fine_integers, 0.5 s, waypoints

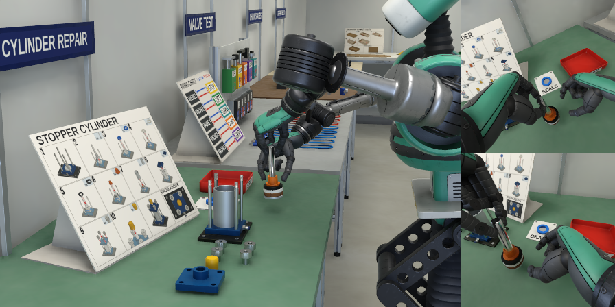R 415 -137 80, 1 61 -79, 100 -1 0, 23, tips 15 20 124, 15 73 125, 6 44 75, -10 40 66, -22 39 60. L 414 -71 161, 0 -31 -95, -100 0 0, 4, tips 16 -34 124, 16 -59 126, 6 -45 63, -10 -43 56, -22 -42 51. Base. Camera 178 1563 525, 20 -96 -22, -98 -20 0
41550,-13670,8047,-18531,-18358,-6349,2311,1524,2009,12437,1524,7283,12548,625,4357,7454,-1013,4002,6631,-2161,3909,5999,41382,-7077,16139,20488,-20560,3239,352,1594,-3353,12374,1615,-5904,12563,649,-4505,6272,-972,-4274,5596,-2190,-4175,5121,0,0,0

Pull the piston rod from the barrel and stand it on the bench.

41528,-13651,8078,-18586,-18407,-6356,2264,1535,2011,12437,1525,7221,12516,693,4363,7411,-1024,4027,6589,-2137,3909,6011,41263,-7218,12834,20482,-20578,3219,51,1767,-4433,12021,1759,-4854,12146,646,-4504,6259,-982,-4297,5587,-2125,-4115,5126,29,-2,-5
